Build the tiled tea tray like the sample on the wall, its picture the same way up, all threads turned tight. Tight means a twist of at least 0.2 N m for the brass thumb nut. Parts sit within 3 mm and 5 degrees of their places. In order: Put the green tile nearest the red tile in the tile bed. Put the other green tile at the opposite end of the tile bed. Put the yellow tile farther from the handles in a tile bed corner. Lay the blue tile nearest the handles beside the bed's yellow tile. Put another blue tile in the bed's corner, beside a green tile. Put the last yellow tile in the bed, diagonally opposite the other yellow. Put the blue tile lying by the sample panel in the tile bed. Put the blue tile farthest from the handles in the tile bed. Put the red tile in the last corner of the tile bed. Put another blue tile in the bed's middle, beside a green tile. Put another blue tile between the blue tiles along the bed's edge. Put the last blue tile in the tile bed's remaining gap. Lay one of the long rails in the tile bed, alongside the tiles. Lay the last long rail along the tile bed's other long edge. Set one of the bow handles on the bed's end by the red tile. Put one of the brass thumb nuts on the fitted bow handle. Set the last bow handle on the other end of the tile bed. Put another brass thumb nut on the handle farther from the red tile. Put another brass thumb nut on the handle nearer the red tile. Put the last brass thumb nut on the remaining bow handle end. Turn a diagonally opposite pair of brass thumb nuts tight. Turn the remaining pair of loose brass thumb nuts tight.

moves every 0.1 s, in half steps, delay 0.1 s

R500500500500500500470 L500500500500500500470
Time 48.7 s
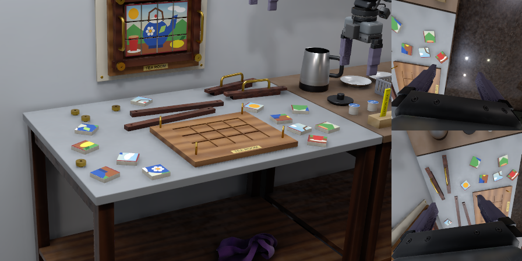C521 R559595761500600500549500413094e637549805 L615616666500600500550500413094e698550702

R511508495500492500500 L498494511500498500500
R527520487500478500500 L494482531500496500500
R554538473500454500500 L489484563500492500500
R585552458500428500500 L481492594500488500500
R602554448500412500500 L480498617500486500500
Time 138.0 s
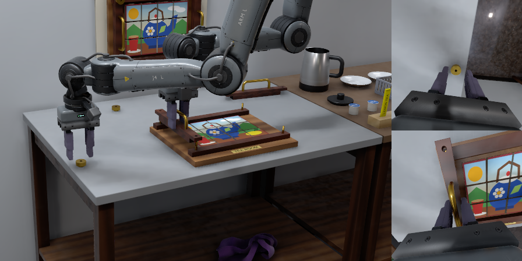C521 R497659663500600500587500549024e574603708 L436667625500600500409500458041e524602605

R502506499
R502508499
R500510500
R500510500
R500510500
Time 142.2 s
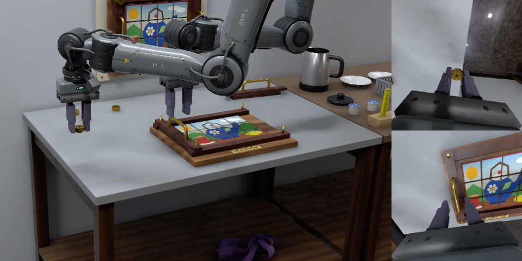C521 R497650662500600500587500549038e576603706 L437650626500600500409500458026e524602606

B503498483
B505496467
B508495451
B510494440
B511493435
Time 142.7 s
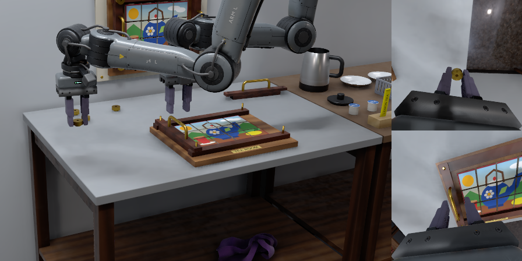C521 R497651671500600500591500541038e579603707 L433650640500600500406500466026e519602613

B510493436
B509494441
B508495452
B506497466
B503498483
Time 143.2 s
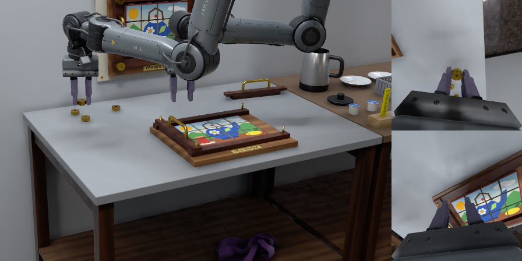C521 R499651694500600500598500519038e587603710 L430650679500600499401500488026e507602632

hold
hold
hold
hold
hold
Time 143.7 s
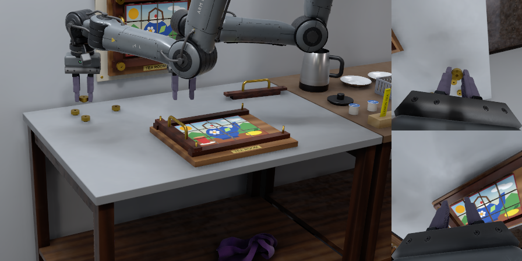C521 R500651697500600500599500517038e588603711 L430650683500600500400500491026e506602635

hold
hold
R509494513500506500500 L516488492500494500500
R522490529500514500500 L535476481500488500500
R541494550500524500500 L569484466500480500500
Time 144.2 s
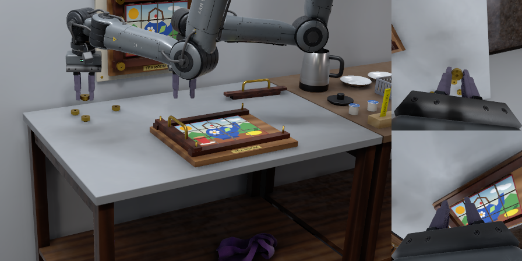C521 R501650699500600500599500513038e589603711 L432648682500600500401500488026e507602634

R554500570500532500500 L595496451500472500500
R562502581500538500500 L611502442499466498500
R564500585500540500500 L612502441499464498500
R561500587500540500500 L610500441500464500500
R562502586502540499500 L610500441500464500500
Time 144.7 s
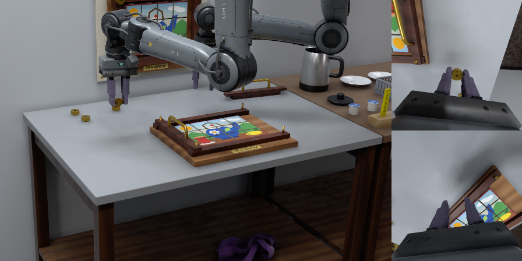C521 R516649719499600499598501480038e604604712 L459647668500600500408500460026e529604617

R562500586502540499500 L612500441499464498500
R564500587500540500500 L612500441500464500500
R564500587500540500500 L611502440502466499500
R562500586502540499500 L611502440502466499500
R562500586502540499500 L606504443500466500500
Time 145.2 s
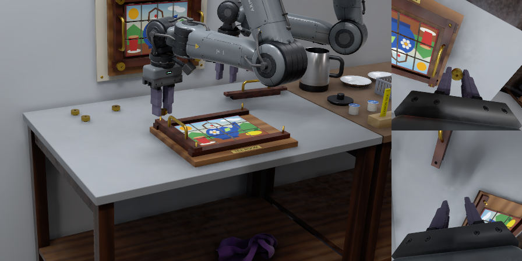C521 R534649743499600499583500445038e616602707 L490647651500600500427500431026e553592591

R561500587500540500500 L599508446499468498500
R560502585500540500500 L574520460499476498500
R561502587502540499500 L548528478500484500500
R558502586502540499500 L520520491
R554508580502536499500
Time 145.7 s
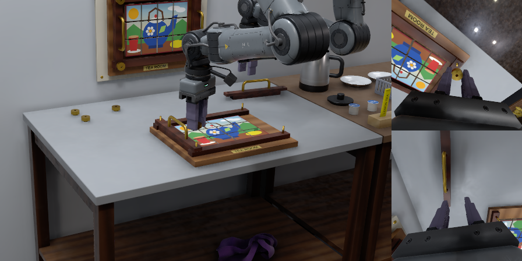C521 R552650767499600500556500417038e615602702 L510651640500600500445500417026e559573569

R542522559500526500500
R525528537500516500500 L499500498
R510520515
R503508505502502499500
hold
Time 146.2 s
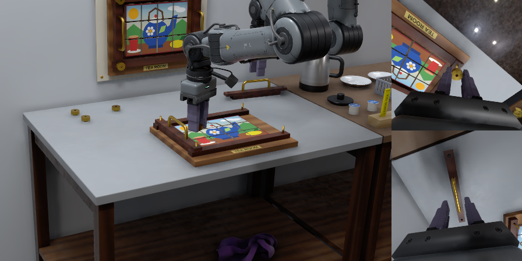C521 R560654778499600499541500409038e610603703 L510651640500600500444500417026e560572569

hold
hold
hold
hold
L500508500
L498520501
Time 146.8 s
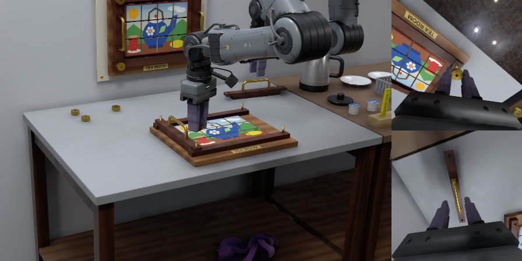C521 R560654778500600500540500409038e611603703 L510652640500600500444500417026e560572569

L498530501
L498536501
L498530501
L499522498
L499512498
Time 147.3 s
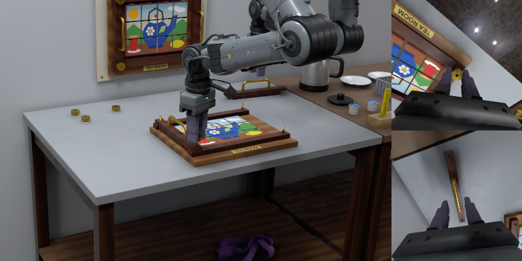C521 R560654778500600500540500409038e611603703 L510659640500600500444500417026e564575574

hold
hold
hold
R499516498
R499534498 L500502500
R502554499 L500504500
